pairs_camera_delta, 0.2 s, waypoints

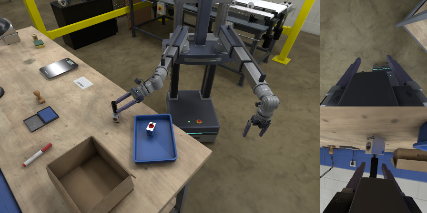R -217 3 970, -82 54 -18, 52 59 -62, 50. L 510 154 1068, 0 72 69, -100 2 -2, 80. Camera 1663, 0 -72 -69

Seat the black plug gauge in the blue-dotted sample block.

R: position x=+0 y=+0 z=+0 rotation rx=+0.1 ry=+0.1 rz=-0.1 | L: position x=+0 y=-1 z=+0
